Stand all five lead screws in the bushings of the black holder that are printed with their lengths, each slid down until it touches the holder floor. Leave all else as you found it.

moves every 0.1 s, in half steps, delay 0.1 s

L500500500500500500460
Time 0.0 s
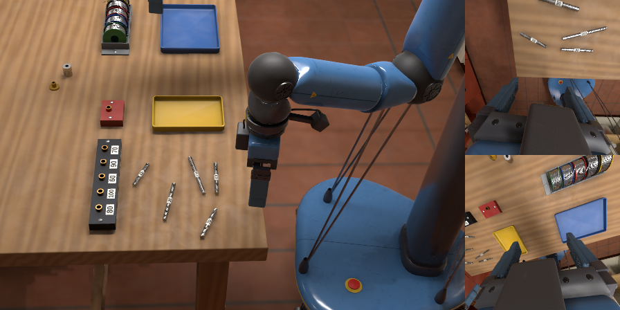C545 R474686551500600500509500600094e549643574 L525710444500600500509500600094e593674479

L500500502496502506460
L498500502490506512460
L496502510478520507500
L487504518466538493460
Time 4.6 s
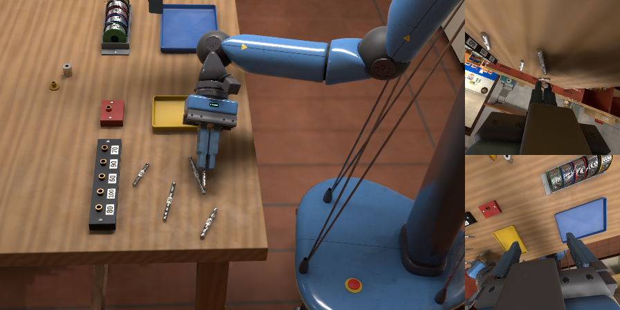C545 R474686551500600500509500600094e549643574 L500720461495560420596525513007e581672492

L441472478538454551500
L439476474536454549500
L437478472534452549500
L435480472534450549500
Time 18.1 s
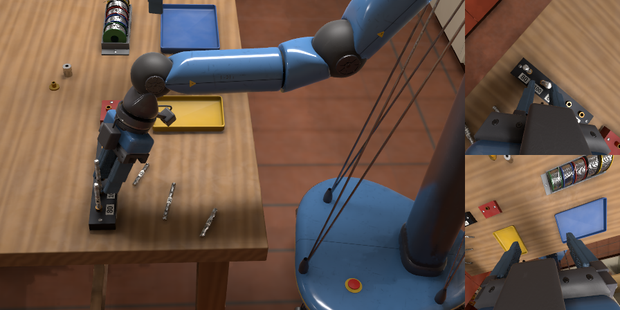C545 R474686551500600500509500600094e549643574 L456721450463589475444500583032e557660478

hold
L504492504494508496500
L508486508484520491500
L512486512471540483500
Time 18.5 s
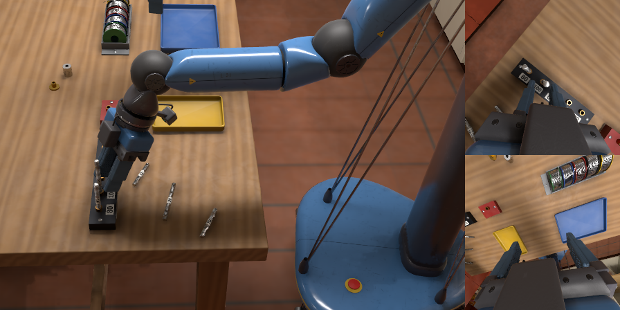C545 R474686551500600500509500600094e549643574 L456720451463589473448504585032e557660478

L516488515459556473500
L515490517453564466500
L515492519451566464500
L517494521449566462500
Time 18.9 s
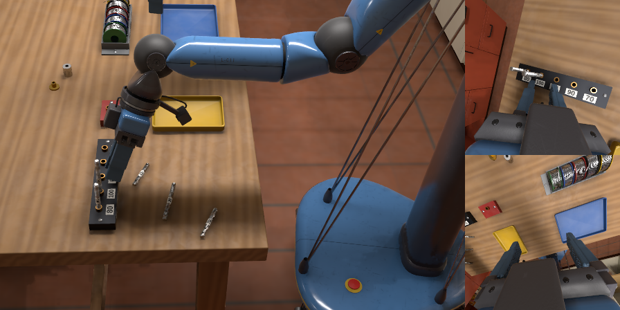C545 R474686551500600500509500600094e549643574 L460718454468586461492539592032e558661482

L519494521449566460500
L519496521449564458500
L519498523449562456500
L519500525449562454500
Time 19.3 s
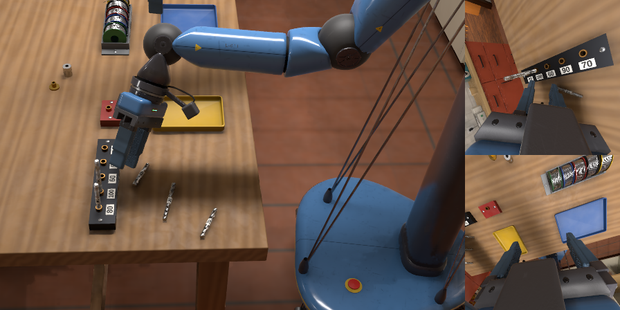C545 R474686551500600500509500600094e549643574 L464717459470577444548563561032e561663487

L519502523449562454500
L519504521450558452500
L517504521448556452500
L515506519448556452500
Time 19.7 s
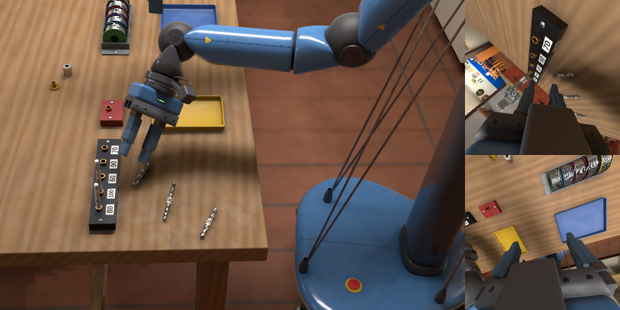C545 R474686551500600500509500600094e549643574 L467717464467565431586551506032e565665492

L515508519448552452500
L511508516451544456500
L510510512459534465500
L508512508473522477500
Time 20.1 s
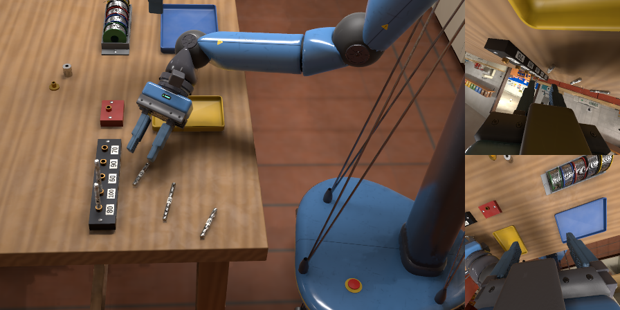C545 R474686551500600500509500600094e549643574 L470719467460549423591512460032e569667495

L506512506486512488500
L502508504494506496500
hold
hold
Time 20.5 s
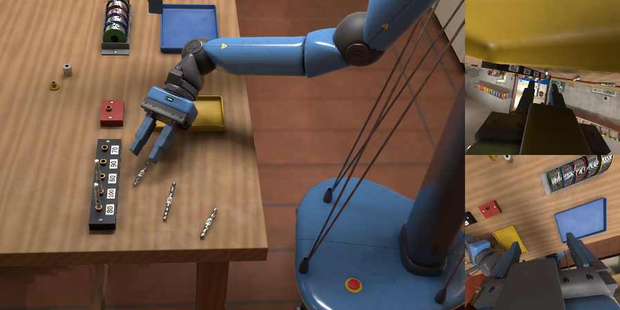C545 R474686551500600500509500600094e549643574 L471721469457545422587500451032e569667496

hold
hold
hold
L500500498
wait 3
